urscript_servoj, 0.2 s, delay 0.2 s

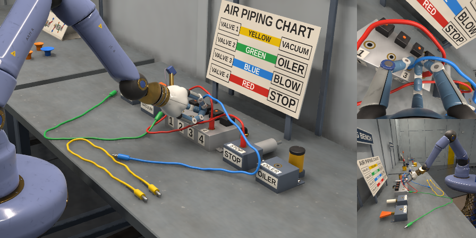R joints -58 43 -31 115 -4 -34 109, 607 322 88, 79 38 -48, 48 -87 10, 1, tips 0 -13 145, 4 3 147, -3 7 141. Torso joints 530. Base. Camera 272 -1147 714, 17 90 -40, 98 -18 1
servoj([-1.0126, 0.7536, -0.5327, 2.0012, -0.0649, -0.5890, 1.8974])
rq_move(253)
set_thumb([0.000, -0.013, 0.145])
set_index([0.004, 0.003, 0.147])
set_middle([-0.003, 0.007, 0.141])
set_torso([0.530])
set_base([0.000, 0.000, 0.0000])

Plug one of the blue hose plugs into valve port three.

servoj([-1.0037, 0.7825, -0.5239, 1.9858, -0.0596, -0.5946, 1.8987])
rq_move(184)
set_thumb([0.000, 0.018, 0.123])
set_index([-0.034, -0.020, 0.104])
set_middle([0.023, -0.013, 0.115])
set_torso([0.529])
set_base([0.000, 0.000, 0.0001])
